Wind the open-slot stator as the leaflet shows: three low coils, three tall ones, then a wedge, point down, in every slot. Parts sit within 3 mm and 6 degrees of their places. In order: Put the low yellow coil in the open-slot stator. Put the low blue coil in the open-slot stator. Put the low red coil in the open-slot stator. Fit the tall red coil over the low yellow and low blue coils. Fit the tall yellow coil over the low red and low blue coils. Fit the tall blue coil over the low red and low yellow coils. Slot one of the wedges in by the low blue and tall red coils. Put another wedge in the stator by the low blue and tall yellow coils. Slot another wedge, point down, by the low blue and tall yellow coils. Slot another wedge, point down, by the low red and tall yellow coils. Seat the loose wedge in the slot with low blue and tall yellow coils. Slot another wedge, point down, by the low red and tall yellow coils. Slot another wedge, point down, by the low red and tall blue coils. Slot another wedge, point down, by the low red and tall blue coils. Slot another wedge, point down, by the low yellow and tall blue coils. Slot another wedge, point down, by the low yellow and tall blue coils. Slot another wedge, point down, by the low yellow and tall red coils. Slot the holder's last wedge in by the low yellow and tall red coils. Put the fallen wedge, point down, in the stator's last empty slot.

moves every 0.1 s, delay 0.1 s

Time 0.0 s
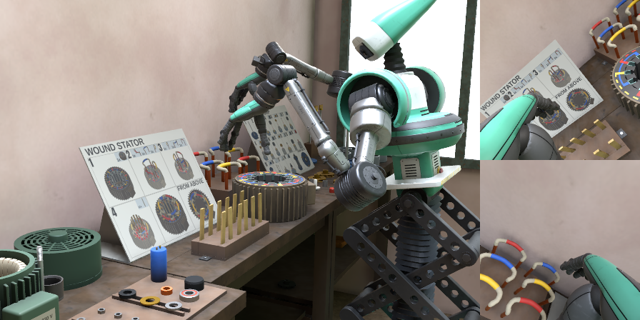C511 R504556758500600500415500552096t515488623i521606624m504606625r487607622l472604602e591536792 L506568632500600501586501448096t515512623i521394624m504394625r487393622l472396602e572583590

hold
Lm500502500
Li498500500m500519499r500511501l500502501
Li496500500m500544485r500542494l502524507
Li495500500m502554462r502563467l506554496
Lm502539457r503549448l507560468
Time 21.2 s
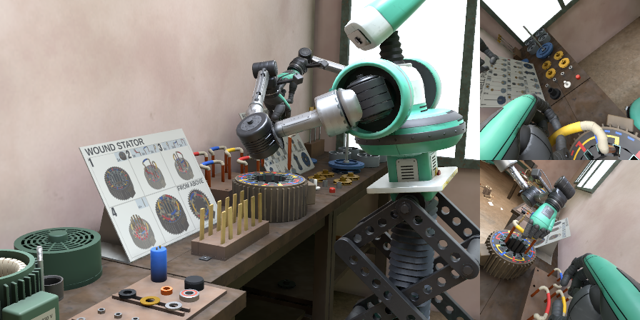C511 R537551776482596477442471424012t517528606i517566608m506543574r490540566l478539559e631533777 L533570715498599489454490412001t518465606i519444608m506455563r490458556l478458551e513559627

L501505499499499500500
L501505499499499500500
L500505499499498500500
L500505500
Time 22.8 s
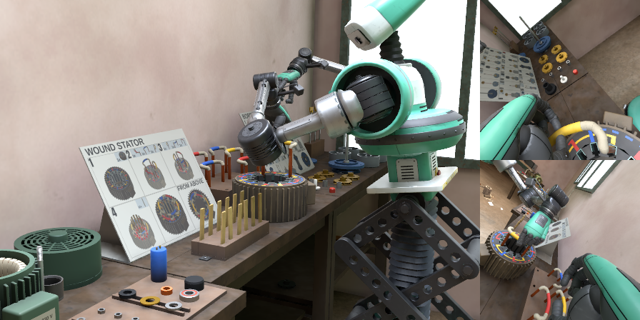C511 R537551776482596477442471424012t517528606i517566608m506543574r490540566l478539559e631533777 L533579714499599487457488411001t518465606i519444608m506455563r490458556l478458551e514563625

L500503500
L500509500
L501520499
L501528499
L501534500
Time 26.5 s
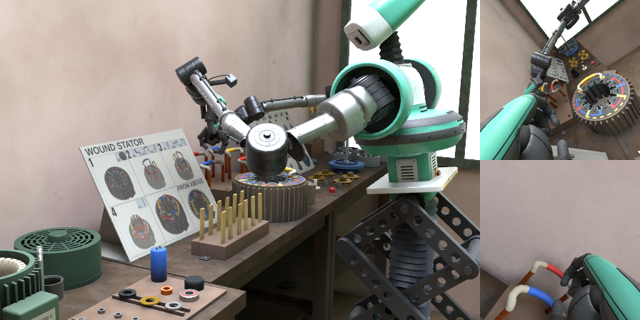C511 R474590740474596513415471544012t517528606i517566608m506543574r490540566l478539559e584544762 L483560658508598518467519408013t518473606i517433608m506457574r490460566l478461560e516559574

L464483459506498499500
L471486467504498499500
L481491478502499499500
L490495489501499500500
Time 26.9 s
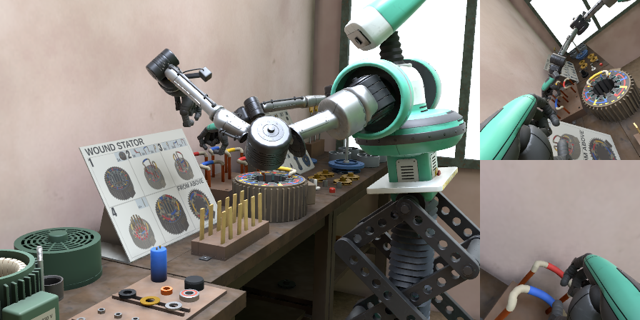C511 R474591740474596514415470544012t517528606i517566608m506543574r490540566l478539559e584544761 L468553641508596527471528409013t518473606i517433608m506457574r490460566l478461560e516555572

L497498496
hold
hold
L500500501
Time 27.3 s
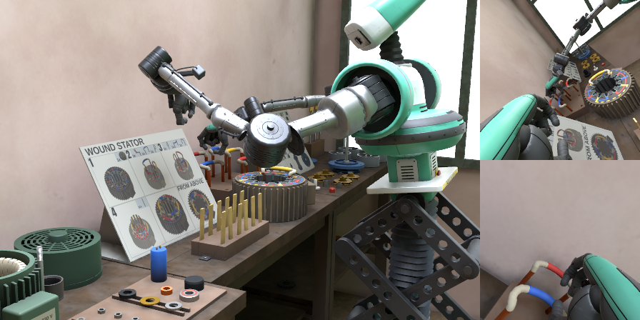C511 R474591740474596514415470544012t517528606i517566608m506543574r490540566l478539559e584544761 L466551638508596528472529409013t518473606i517433608m506457574r490460566l478461560e516554572

hold
R499501500
R496506500
R493514501
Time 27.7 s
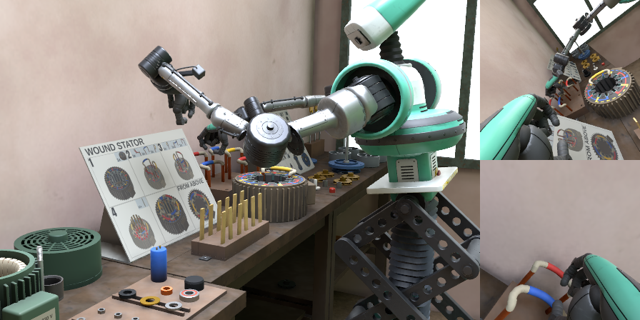C511 R474591740474596514415470544012t517528606i517566608m506543574r490540566l478539559e584544761 L466551638508596528472529409013t518473606i517433608m506457574r490460566l478461560e516554572

R492523503
R493525504
R495520503
R497512502t500505500i500495500
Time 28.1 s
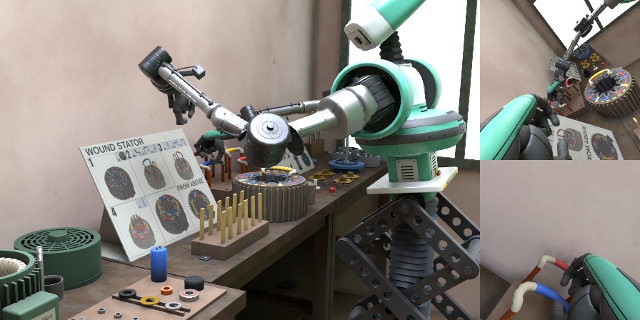C511 R471599741474596514415471544012t517528606i517566608m506543574r490540566l478539559e582548759 L466551638508596528472529409013t518473606i517433608m506457574r490460566l478461560e516554572

R498506501500500501500
Ri500495500
Ri500495500
Rt500501500i500495500
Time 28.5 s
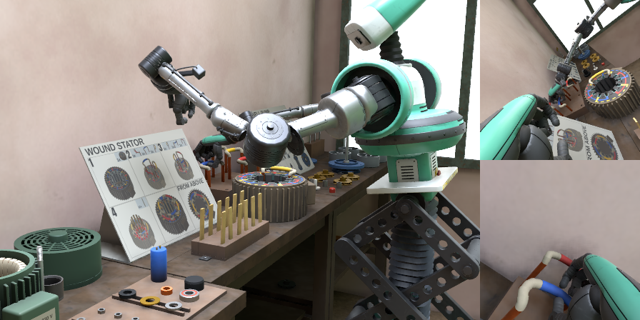C511 R470602742473595514415470544006t517532606i518562608m506543574r490540566l478539559e582550758 L466551638508596528471529409013t518473606i517433608m506457574r490460566l478461560e516554572

R501500500t501502500i501495500
Rt500503500
Rt500501499i500497498
Rt501508495i502490494m500500498r500501498l501500498
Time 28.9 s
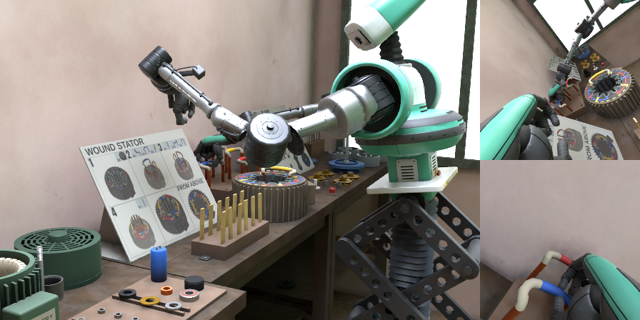C511 R470602741473595514415470544002t518534607i519558609m506543574r490540566l478539559e582550758 L466551638508596528471529409013t518473606i517433608m506457574r490460566l478461560e516554572

Rt502515491i503484489m500500497r500500497
Rt502517490i504483489m500500497r500500497l501501497
Rt502518490i503483489m500500497r500500497
Rm500500497r500500497l500500498
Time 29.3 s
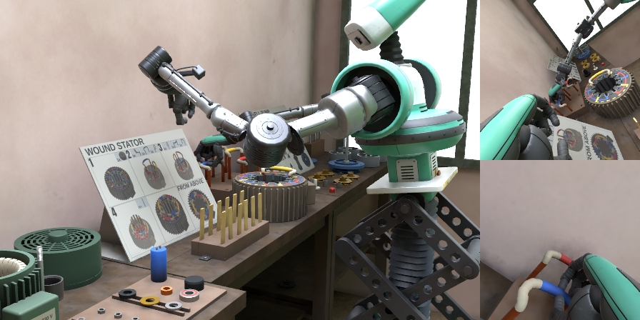C511 R470602741473595514415470544000t518535605i519556607m506543571r490540563l479540556e582550758 L466551638508596528471529409013t518473606i517433608m506457574r490460566l478461560e516554572

R500497500m500500497r500500497l500500498
R500493500m500500497r500500497l500500498
R500482500e500489503
R500464500m500500497r500501498l500501498e500481505
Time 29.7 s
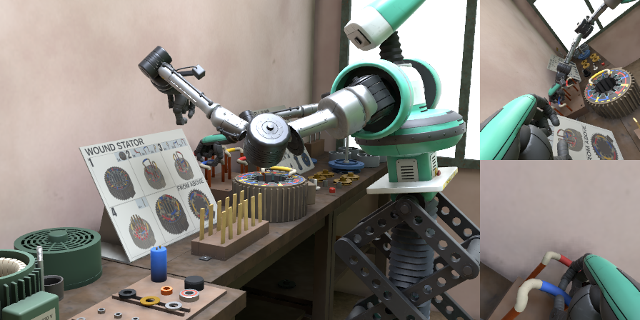C511 R470601741474595514415470544000t518535606i519556608m506543567r490540559l479540554e582550758 L466551638508596528472529409013t518473606i517433608m506457574r490460566l478461560e516554572

R500448500e501476506
R501439500e501475505
R501438498500499500500t502518489m500501498r500501498l500501498e500474503
R503442496500498500500e500475502
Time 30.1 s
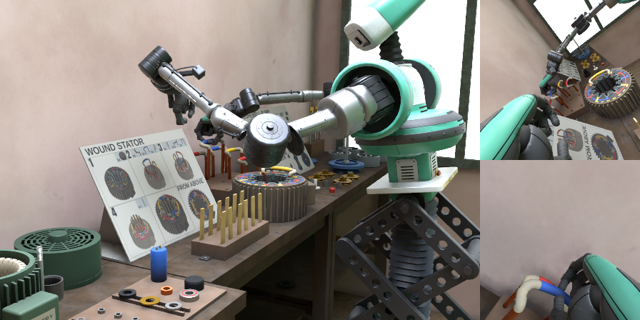C511 R470580741473595514415470544000t518535606i519556608m506544565r490541558l478541552e582541760 L466551638508596528471529409013t518473606i517433608m506457574r490460566l478461560e516554572

R508454489500496499500
R515470478499493499500m500501499r499502499
R523485465499489499500
R529494455499486500500
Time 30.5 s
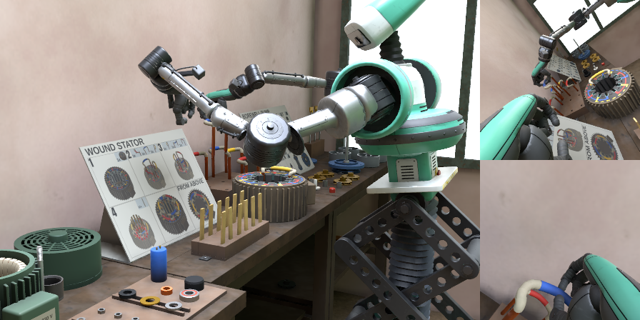C511 R474564735473595511412470537001t518535606i519556608m506545563r490543556l478542551e583533762 L466551638508596528472529409013t518473606i517433608m506457574r490460566l478461560e516554572

R534498449499484499500e511499508
R536500446498483499500e510498507
R535500446498482499500e508499505
R534500447498483499500e504500502
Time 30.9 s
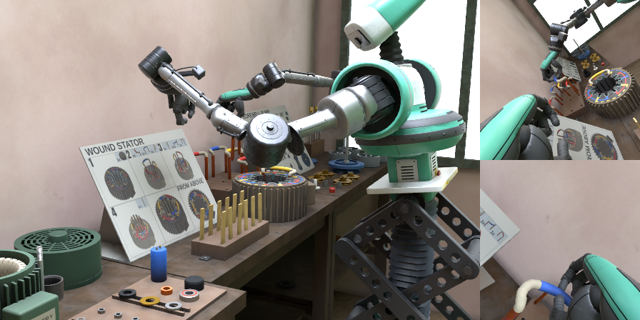C511 R488563714471596504406471517001t518535606i519556608m506545562r490543555l478542550e588533765 L466551638508596528471529409013t518473606i517433608m506457574r490460566l478461560e516554572

R530502453498485498500e500501500
R524506463499488498500e499503500
R516512475499492499500e499506499
R508519487e500509500
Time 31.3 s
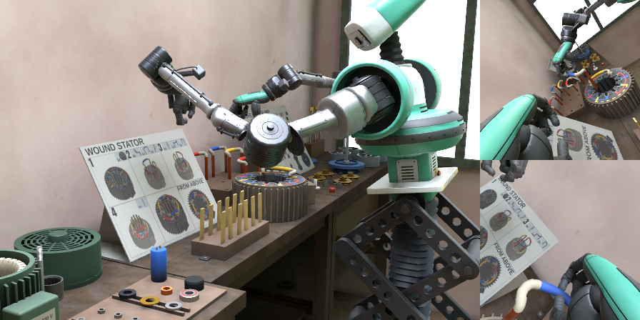C511 R499565696472596497404472499001t518535606i519556608m506545562r490543555l478542550e589534766 L466551638508596528472529409013t518473606i517433608m506457574r490460566l478461560e516554572

R503520495499498499500
R501512499
hold
hold
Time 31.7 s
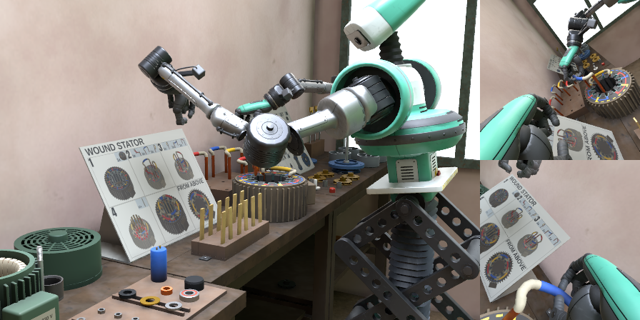C511 R500571694473596495404473496001t518535606i519556608m506545562r490543555l478542550e589537766 L466551638508596528471529409013t518473606i517433608m506457574r490460566l478461560e516554572

hold
R500500500
R500502500
R500505500
R500505500500499499500
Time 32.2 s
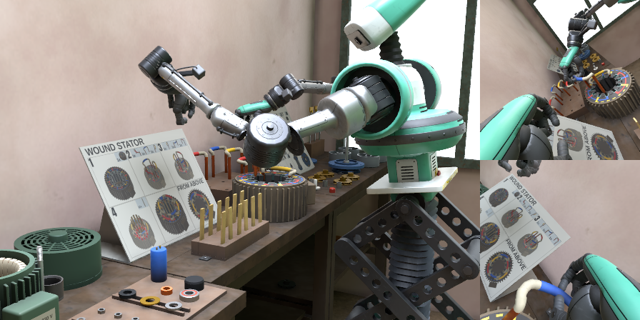C511 R500572694473596495404473496001t518535606i519556608m506545562r490543555l478542550e589537766 L466551638508596528472529409013t518473606i517433608m506457574r490460566l478461560e516554572

R500505501
R500505501499500499500
R501505500
R501505500
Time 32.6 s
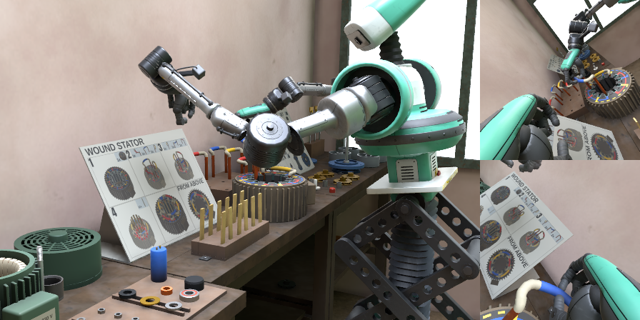C511 R500575694474596494404474496001t518535606i519556608m506545562r490543555l478542550e589539766 L466551638508596528472529409013t518473606i517433608m506457574r490460566l478461560e516554572

R500505500
R500505500
R500505500
R501505500
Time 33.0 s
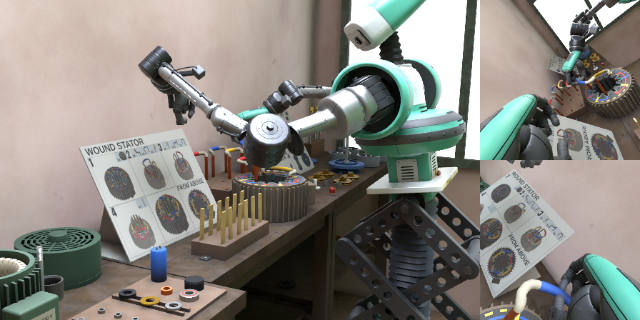C511 R500577694474596494404474496001t518535606i519556608m506545562r490543555l478542550e589540766 L466551638508596528471529409013t518473606i517433608m506457574r490460566l478461560e516554572

R501505500
hold
R500501500
hold
